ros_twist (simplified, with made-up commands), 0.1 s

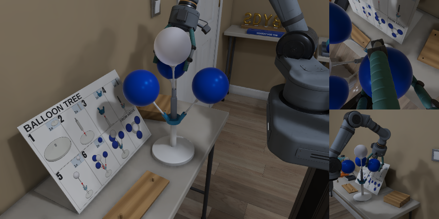R 490 -99 1080, 12 50 -86, 92 -38 -9, 107. Base. Camera 247 729 1440, 26 -81 -53, -95 -30 -1

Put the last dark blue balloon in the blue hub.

twist: {linear: {x: 0.001, y: 0.003, z: -0.001}, angular: {x: 0.02, y: -0.04, z: -0.03}}
gripper: {position: 0.127}
cmd_vel: {linear: {x: 0.000, y: 0.000}, angular: {z: 0.00}}
